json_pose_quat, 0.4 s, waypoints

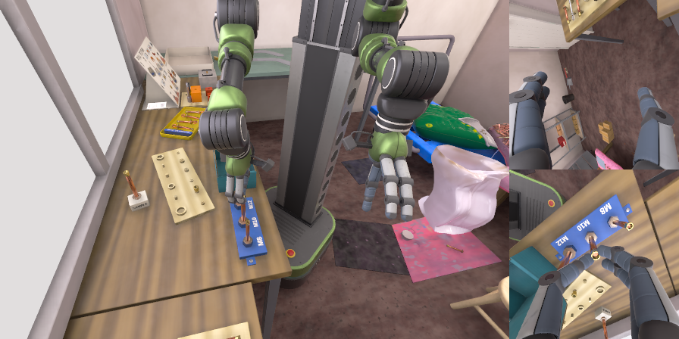R 449 93 139, 5 7 -100, 91 40 7, 7, tips 0 -9 144, 12 13 146, -12 18 147. L 380 389 258, 62 35 -71, -61 -35 -71, 126, tips 0 75 145, 12 -74 147, -12 -74 147. Base. Camera 759 396 601, -58 -48 -65, -65 76 1
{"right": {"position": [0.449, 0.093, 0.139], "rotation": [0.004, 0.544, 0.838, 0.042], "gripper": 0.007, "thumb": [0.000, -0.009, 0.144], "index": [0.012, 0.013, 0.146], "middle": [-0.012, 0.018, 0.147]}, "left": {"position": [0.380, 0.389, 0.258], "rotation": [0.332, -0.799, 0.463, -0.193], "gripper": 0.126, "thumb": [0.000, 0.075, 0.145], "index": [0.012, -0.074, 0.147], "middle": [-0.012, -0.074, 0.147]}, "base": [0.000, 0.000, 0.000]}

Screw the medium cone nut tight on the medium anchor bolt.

{"right": {"position": [0.445, 0.092, 0.139], "rotation": [0.016, 0.782, 0.622, 0.037], "gripper": 0.000, "thumb": [0.000, 0.008, 0.136], "index": [0.012, -0.009, 0.136]}, "left": {"rotation": [0.329, -0.800, 0.465, -0.192]}}
